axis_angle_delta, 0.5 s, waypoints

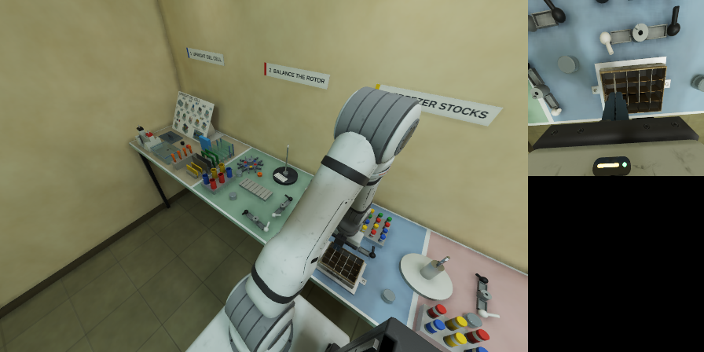R 7 -389 871, 0 0 -100, -100 -2 0, 0. Base. Camera -23 86 1581, 48 -57 -67, -76 -64 0

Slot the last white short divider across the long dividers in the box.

position: 0.1 0.0 -1.7; rotation: 0.01 -0.01 1.00 0.5
base: 0.0 0.0 0.0
